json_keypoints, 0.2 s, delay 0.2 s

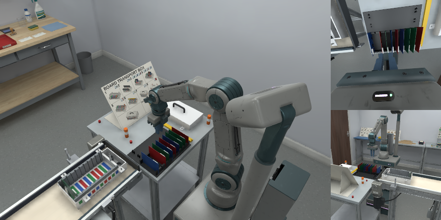R 448 3 218, 1 0 -100, 1 -100 0, 15. Base. Camera -165 619 1090, 52 -56 -65, -74 -68 -1
{"arm": {"points": [447.5, 2.8, 338.2, 448.2, 20.5, 218.3, 448.6, -14.1, 218.2]}, "base": [0.0, 0.0, 0.000]}

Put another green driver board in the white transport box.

{"arm": {"points": [451.1, 2.6, 336.9, 451.3, 20.4, 217.0, 451.6, -14.1, 216.9]}, "base": [77.0, 0.3, 0.011]}
